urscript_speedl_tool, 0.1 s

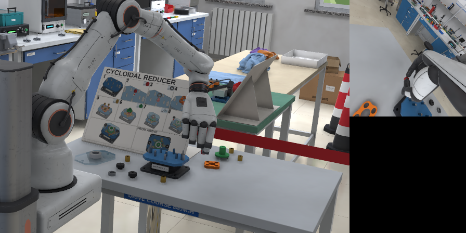R 138 621 1789, -1 100 1, 8 1 -100, 1, tips 24 49 155, 26 80 158, 9 62 96, -14 57 86, -30 57 77. Base. Camera 1565, 2 27 96, 100 -7 0

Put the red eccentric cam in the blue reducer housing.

speedl(in_tool([-0.037, -0.032, -0.027, -0.06, 0.00, -1.18]), a=5)
rq_move(254)
set_thumb([0.006, 0.011, -0.001])
set_index([0.000, 0.000, 0.000])
set_middle([0.000, 0.000, -0.011])
set_ring([0.001, 0.002, -0.010])
set_little([0.000, 0.000, 0.000])
set_base([0.000, 0.000, 0.00])
